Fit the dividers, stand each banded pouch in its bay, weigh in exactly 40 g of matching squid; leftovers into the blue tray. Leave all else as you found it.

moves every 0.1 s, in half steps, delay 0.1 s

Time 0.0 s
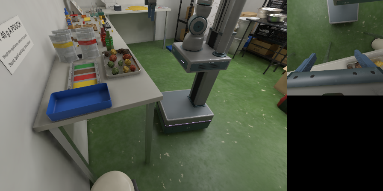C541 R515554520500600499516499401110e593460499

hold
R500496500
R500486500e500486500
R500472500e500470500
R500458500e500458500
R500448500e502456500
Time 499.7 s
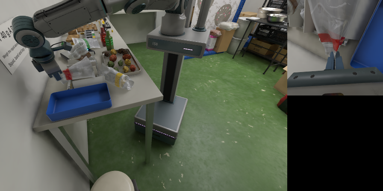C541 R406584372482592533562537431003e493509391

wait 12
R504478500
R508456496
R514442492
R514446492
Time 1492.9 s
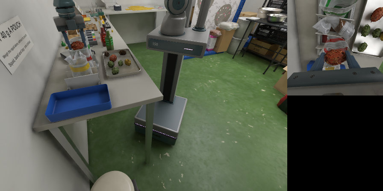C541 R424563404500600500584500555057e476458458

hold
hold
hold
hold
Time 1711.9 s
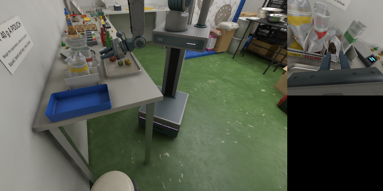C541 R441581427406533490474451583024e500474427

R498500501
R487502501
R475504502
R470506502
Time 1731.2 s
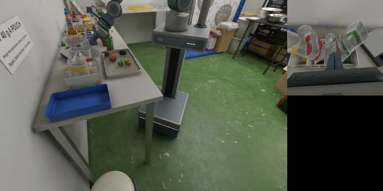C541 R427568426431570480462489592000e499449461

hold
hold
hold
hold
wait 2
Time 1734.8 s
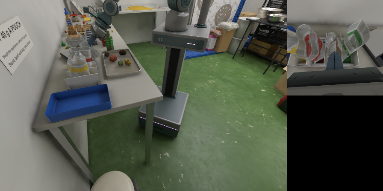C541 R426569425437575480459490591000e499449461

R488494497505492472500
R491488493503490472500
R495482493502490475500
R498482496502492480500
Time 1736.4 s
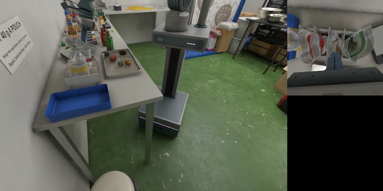C541 R421565423472595483449500586000e502451453

R482498499521500467500
R481500497519500468500
R481502495519500468500
R481500497518500470500
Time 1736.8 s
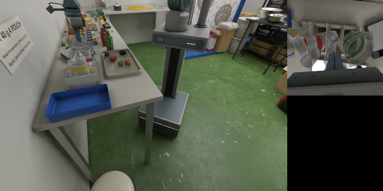C541 R417565423494600497449500586000e496461444

R488500498512500482500
hold
R503498501
hold
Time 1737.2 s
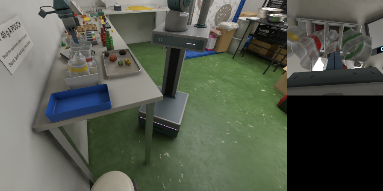C541 R415565422505600504449499586000e490471441

hold
hold
hold
hold
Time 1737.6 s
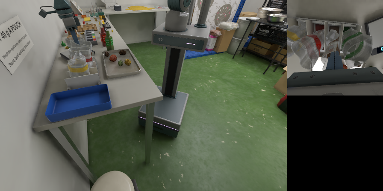C541 R415565422505600503449500586000e490470441

hold
hold
hold
hold
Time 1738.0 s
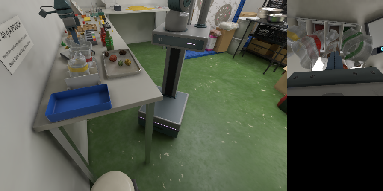C541 R415565422505600503449500586000e490470441

hold
hold
hold
hold
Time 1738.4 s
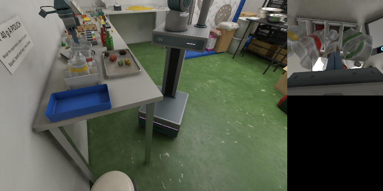C541 R415565422505600503449500586000e490470441

hold
hold
hold
hold
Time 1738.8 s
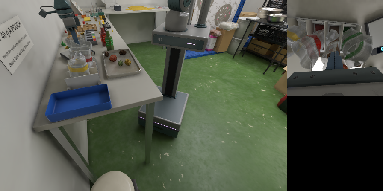C541 R415565422505600503449500586000e490470441

hold
hold
hold
hold
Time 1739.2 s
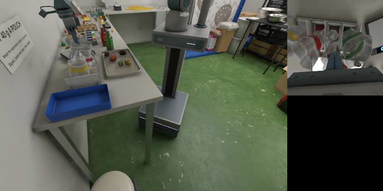C541 R415565422505600503449500586000e490470441

hold
hold
hold
hold
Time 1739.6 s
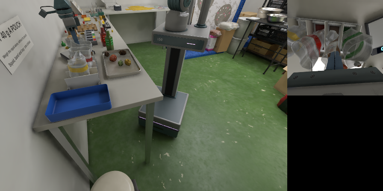C541 R415565422505600503449500586000e490470441

hold
hold
hold
hold
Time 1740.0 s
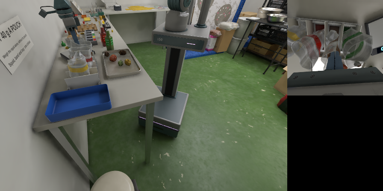C541 R415565422505600503449500586000e490470441

hold
hold
hold
hold
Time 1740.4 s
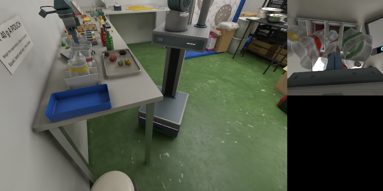C541 R415565422505600503449500586000e490470441

hold
hold
hold
hold
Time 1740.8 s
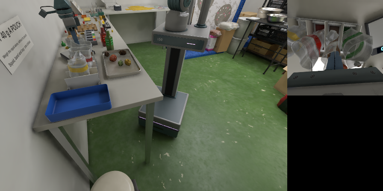C541 R415565422505600503449500586000e490470441

hold
hold
hold
hold
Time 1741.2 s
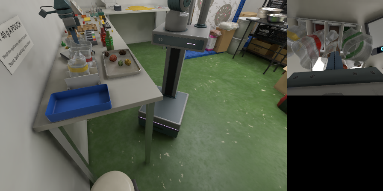C541 R415565422505600503449500586000e490470441

hold
hold
hold
hold
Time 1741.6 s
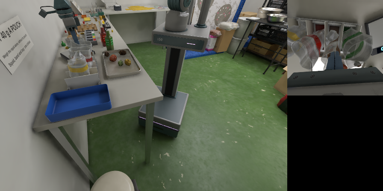C541 R415565422505600503449500586000e490470441

hold
hold
hold
hold
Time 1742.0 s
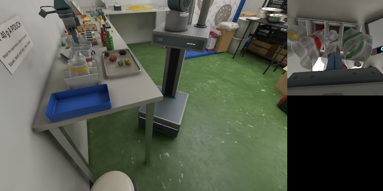C541 R415565422505600503449500586000e490470441

hold
hold
hold
hold
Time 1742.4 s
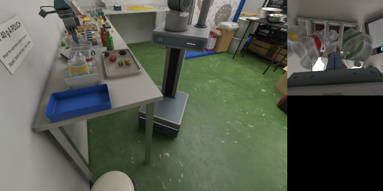C541 R415565422505600503449500586000e490470441

hold
hold
hold
hold
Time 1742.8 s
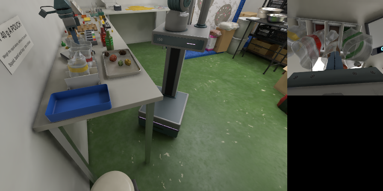C541 R415565422505600503449500586000e490470441

hold
hold
hold
hold
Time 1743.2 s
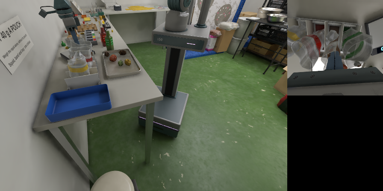C541 R415565422505600503449500586000e490470441

hold
hold
hold
hold
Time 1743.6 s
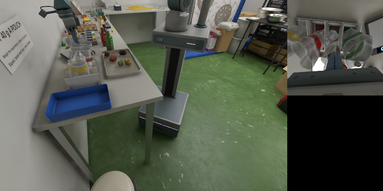C541 R415565422505600503449500586000e490470441

hold
hold
hold
hold
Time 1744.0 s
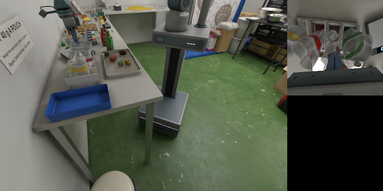C541 R415565422505600503449500586000e490470441

hold
hold
hold
hold
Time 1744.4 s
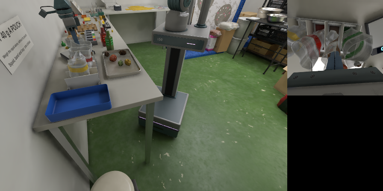C541 R415565422505600503449500586000e490470441

hold
hold
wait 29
R495506498504500494500
R491512495506500489500
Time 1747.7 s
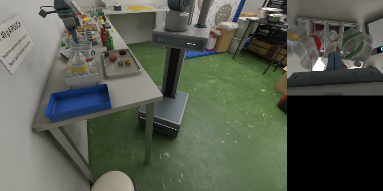C541 R415565422505600503449500586000e490470441

R484516494507498486500
R484510494507498486500
R484508494508498488500
R482510495506498489500
